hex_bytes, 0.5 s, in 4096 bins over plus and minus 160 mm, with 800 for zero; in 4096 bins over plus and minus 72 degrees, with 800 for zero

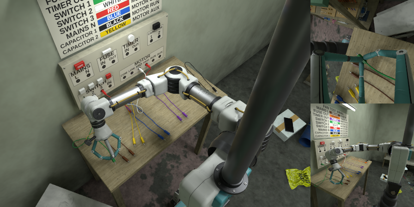R -178 1012 426, 25 86 -45, -43 52 74, 6, tips 0 -5 163, 11 3 167, -11 4 167. Base. Camera 1036, 1 80 60, 100 -1 0

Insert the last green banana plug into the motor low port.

4EE8664E07C47DF36FFFF80080080080080080080D7FD7F8800800800
